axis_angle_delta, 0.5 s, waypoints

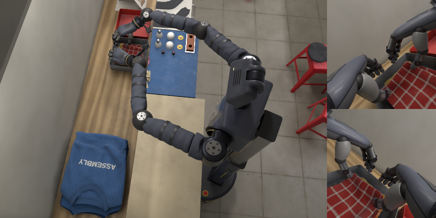R 755 -180 489, 14 40 -90, 68 62 38, 44, tips 15 17 124, 21 76 125, 4 76 125, -13 77 121, -27 78 109. L 728 -103 489, 38 -22 -90, -92 3 -39, 44, tips 15 -17 124, 21 -77 125, 4 -77 125, -13 -77 122, -28 -78 109. Base. Camera 140 578 1784, 16 -36 -92, -90 -44 1

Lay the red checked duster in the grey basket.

right position: 0.9 0.3 0.3; rotation: 0.69 -0.72 0.00 9.8; gripper: 4.5; thumb: 0.0 0.0 0.0; index: 0.0 0.1 0.0; middle: 0.0 0.0 0.0; ring: 0.0 0.0 0.0; little: 0.0 0.0 0.0
left position: 0.9 0.3 0.2; rotation: -0.03 -1.00 0.01 9.4; gripper: 4.4; thumb: 0.0 0.1 0.0; index: 0.0 0.0 0.0; middle: 0.0 -0.1 0.0; ring: 0.0 0.1 -0.1; little: 0.0 0.0 0.0
base: 0.0 0.0 0.0
